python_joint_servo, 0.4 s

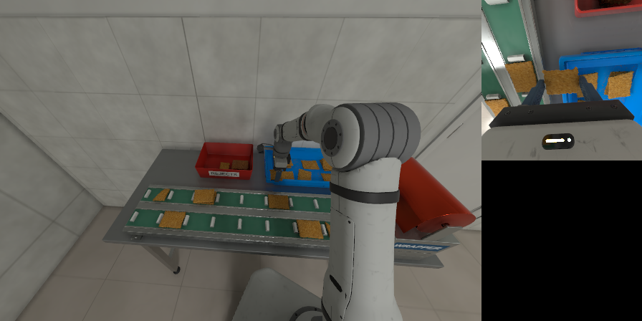R joints -33 31 98 0 52 97, 523 295 116, -1 -1 -100, 90 43 -1, 69. Torso joints 490. Base. Head 29 44. Camera -4 191 686, 63 36 -69, 49 -87 0
arm.servo_j([-0.569, 0.545, 1.707, -0.005, 0.901, 1.699])
arm.gripper.move(0.069)
torso.move(0.490)
base.move(0.000, 0.000, 0.000)
head.move(0.514, 0.761)

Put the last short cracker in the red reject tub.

arm.servo_j([-0.715, 0.672, 1.452, 0.002, 1.025, 1.842])
arm.gripper.move(0.067)
